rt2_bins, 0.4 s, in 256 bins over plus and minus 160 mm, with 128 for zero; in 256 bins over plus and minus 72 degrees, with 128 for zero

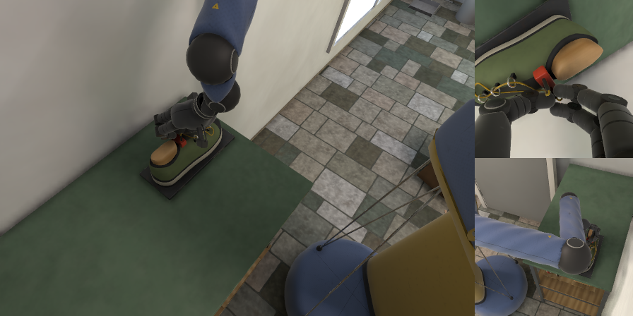R 747 -280 139, 52 -23 -82, 82 39 41, 0, tips 0 -9 158, 15 8 160, -15 5 159. Base. Camera 585 218 792, -2 -54 -84, -100 -4 5

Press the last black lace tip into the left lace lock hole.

0 128 128 128 128 128 128 237 128 123 129 128 132 129 128 133 129 128 128 128
